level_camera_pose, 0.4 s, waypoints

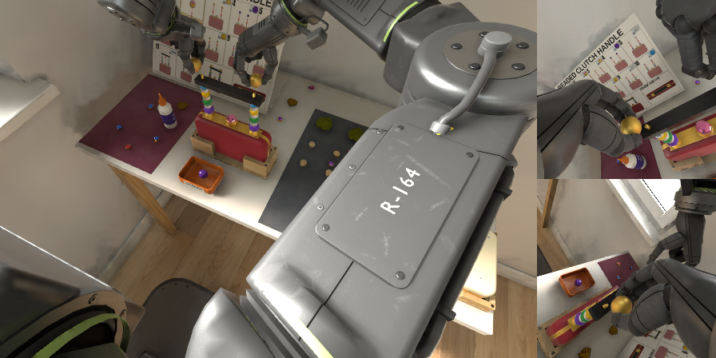R -10 367 435, 0 100 0, -100 0 2, 16, tips 13 24 104, 21 53 105, 4 51 105, -8 35 47, -18 35 42. L -133 368 474, 0 100 0, -22 0 -98, 16, tips 12 -24 104, 20 -54 105, 5 -53 105, -8 -35 47, -18 -36 42. Base. Camera 644, 4 87 50, 100 -4 0
R498592359500600500400500502016t500500500i500500500m500500500r500500500l500500500 L467592368500600500478500402016t500500500i500500500m500500500r500500500l500500500 B500500500

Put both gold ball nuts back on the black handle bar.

R497594356500600500400500502001t502517494i498489496m500493497l501499501 L470594369500600500478500402002t501483494i499510497m500509496r499499500
